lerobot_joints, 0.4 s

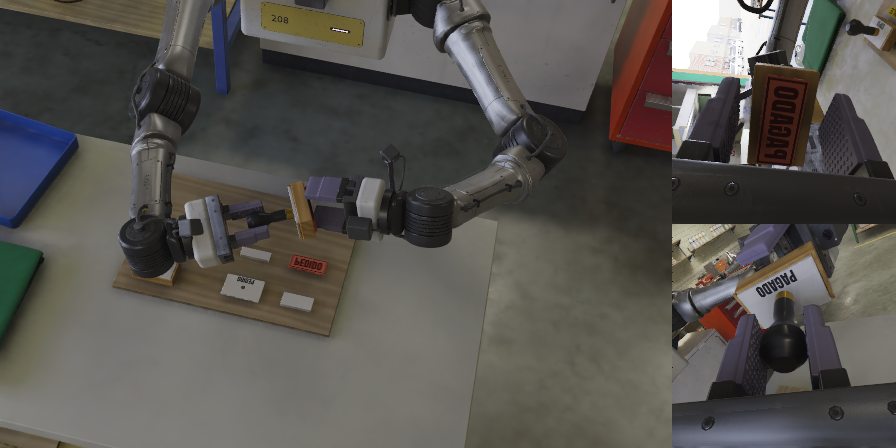R joints 79 -4 -37 24 -45 96 118, 653 48 277, -42 90 15, 83 44 -33, 29. L joints 75 39 -58 80 142 -63 30, 607 131 291, -3 -99 -16, -3 16 -99, 60. Torso joints 282. Camera 1462 293 1372, -60 -9 -79, -22 97 5
{"right_j1.pos": 78.6, "right_j2.pos": -3.9, "right_j3.pos": -37.1, "right_j4.pos": 24.0, "right_j5.pos": -44.7, "right_j6.pos": 95.6, "right_j7.pos": 118.4, "right_grip.pos": 31, "left_j1.pos": 75.1, "left_j2.pos": 39.3, "left_j3.pos": -57.8, "left_j4.pos": 79.8, "left_j5.pos": 142.4, "left_j6.pos": -63.4, "left_j7.pos": 29.6, "left_grip.pos": 64, "t1.pos": 282.2}

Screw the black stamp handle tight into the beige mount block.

{"right_j1.pos": 78.7, "right_j2.pos": -4.0, "right_j3.pos": -37.0, "right_j4.pos": 23.5, "right_j5.pos": -44.6, "right_j6.pos": 95.8, "right_j7.pos": 118.2, "right_grip.pos": 0, "left_j1.pos": 77.8, "left_j2.pos": 44.7, "left_j3.pos": -66.3, "left_j4.pos": 93.0, "left_j5.pos": 129.3, "left_j6.pos": -35.1, "left_j7.pos": 44.7, "left_grip.pos": 64, "t1.pos": 282.5}
